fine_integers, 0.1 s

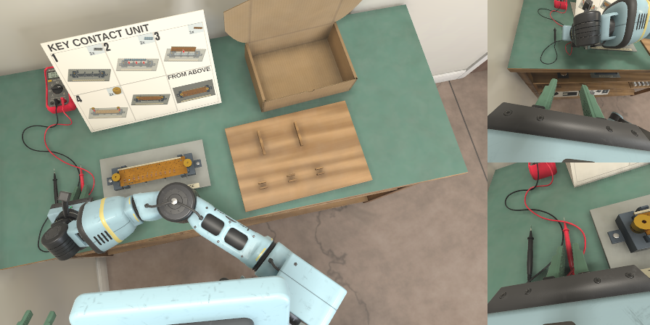R 719 -110 16, 53 -52 -67, -70 -72 0, 16. L 534 159 155, 42 -65 -64, -84 -54 -1, 45. Base. Camera 230 -237 1049, 13 -21 -97, -82 -57 1
71874,-11040,1550,24248,-9862,10848,1587,53427,15894,15526,22112,-12213,10466,4468,0,0,0

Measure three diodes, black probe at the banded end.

71879,-11044,1541,24252,-9866,10847,0,53431,15894,15528,22112,-12212,10466,4468,-1,-1,-1
